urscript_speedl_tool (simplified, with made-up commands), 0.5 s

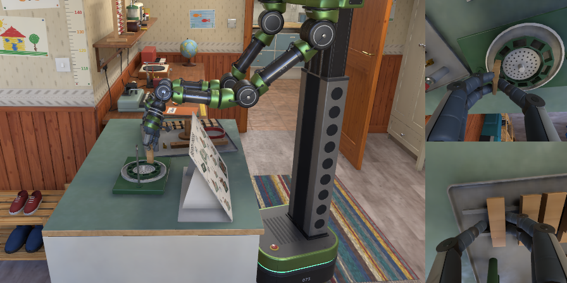R -312 762 1998, 0 100 -1, 97 0 23, 31, tips 0 -25 146, 12 24 147, -12 24 146. L -256 670 1498, -17 97 16, -33 10 -94, 3, tips 0 9 144, 12 -11 146, -12 -11 146. Base. Camera 790, 1 39 92, 100 -2 0

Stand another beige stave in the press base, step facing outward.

right: speedl(in_tool([0.002, -0.001, -0.007, 0.00, 0.00, 0.00]), a=5)
right: rq_move(237)
right: set_thumb([0.000, 0.010, 0.000])
right: set_index([0.000, -0.017, 0.000])
right: set_middle([0.000, -0.017, 0.000])
left: speedl(in_tool([-0.004, -0.001, -0.005, 0.00, 0.00, 0.00]), a=5)
left: rq_move(238)
left: set_thumb([0.000, 0.049, 0.024])
left: set_index([0.000, -0.049, 0.022])
left: set_middle([0.000, -0.049, 0.022])
set_base([0.000, 0.000, 0.000])
